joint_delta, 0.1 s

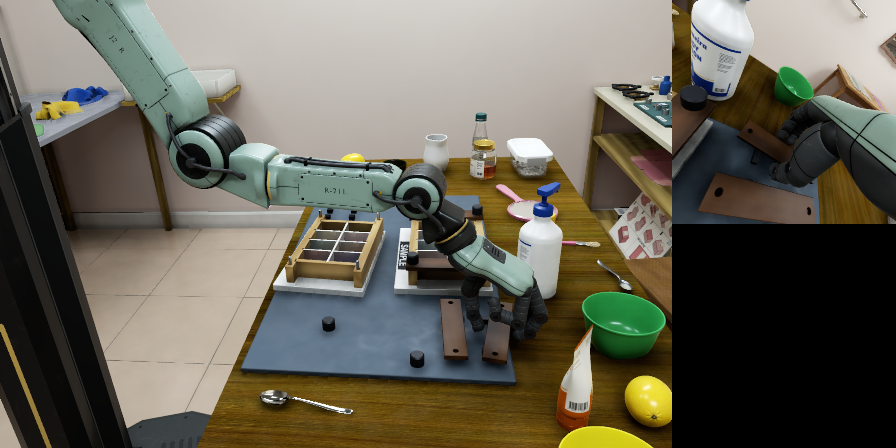R joints 27 22 65 -2 -51 4, 665 -284 35, 0 0 -100, 87 -50 0, 44, tips 19 25 149, 30 88 150, 9 88 150, -13 48 80. Torso joints 714. Base. Camera 306 -961 577, 14 89 -43, 98 -19 -7

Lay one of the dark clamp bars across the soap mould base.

R500500499500501500492t500505500i500494500m500496500r500500499 B500500500
